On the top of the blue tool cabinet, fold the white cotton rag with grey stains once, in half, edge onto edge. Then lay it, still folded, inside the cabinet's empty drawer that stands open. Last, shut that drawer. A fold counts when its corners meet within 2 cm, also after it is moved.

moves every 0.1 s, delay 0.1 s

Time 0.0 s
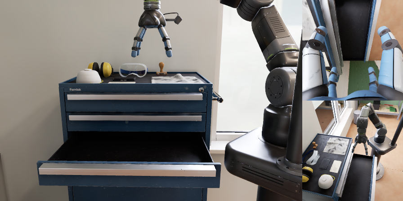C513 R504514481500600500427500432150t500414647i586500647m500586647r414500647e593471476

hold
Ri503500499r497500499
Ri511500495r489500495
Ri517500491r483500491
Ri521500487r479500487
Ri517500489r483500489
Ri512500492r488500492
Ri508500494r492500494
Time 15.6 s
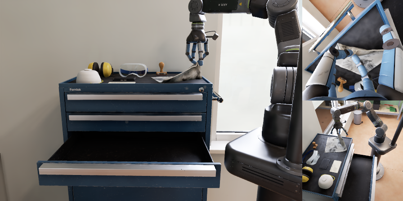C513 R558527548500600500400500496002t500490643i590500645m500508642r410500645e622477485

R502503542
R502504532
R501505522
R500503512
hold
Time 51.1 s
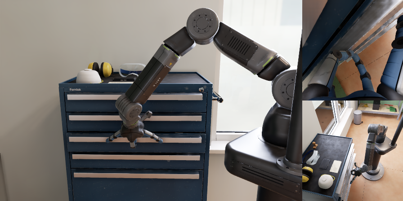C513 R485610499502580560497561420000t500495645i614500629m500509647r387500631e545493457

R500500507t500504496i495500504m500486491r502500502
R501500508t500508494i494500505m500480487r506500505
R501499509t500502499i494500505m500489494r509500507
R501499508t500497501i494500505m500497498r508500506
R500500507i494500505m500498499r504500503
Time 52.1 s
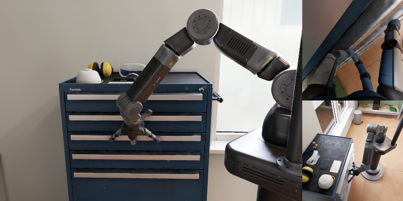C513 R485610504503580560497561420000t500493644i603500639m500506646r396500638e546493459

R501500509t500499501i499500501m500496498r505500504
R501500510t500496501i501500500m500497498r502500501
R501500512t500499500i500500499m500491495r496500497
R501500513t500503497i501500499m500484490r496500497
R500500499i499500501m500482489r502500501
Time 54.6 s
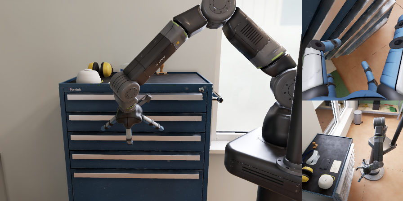C513 R484586475502580560496560420082t500451646i615500629m500549647r391500634e554479447

R499479485t500502500m500499500r498500498
R500489491
R500495496r496500497
hold
hold
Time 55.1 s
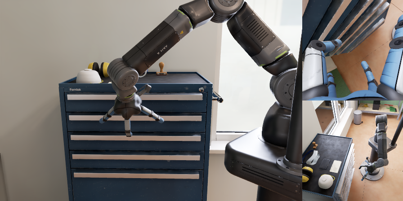C513 R484577469503580560496560420079t500453646i615500629m500548647r393500635e557476444

Rr496500496
Rr496500496
hold
hold
hold
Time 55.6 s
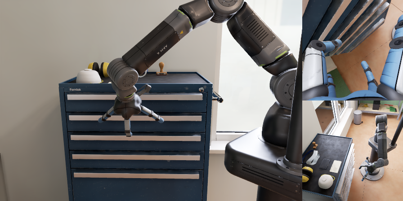C513 R484577469503580560496560420078t500453646i615500629m500547647r389500633e557476444

hold
hold
hold
hold
hold
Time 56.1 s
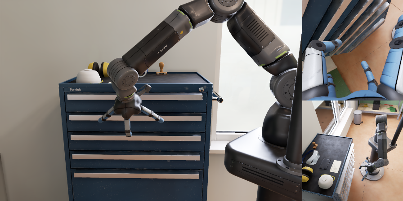C513 R484577469503580560496560420078t500453646i615500629m500547647r389500633e557476444

done
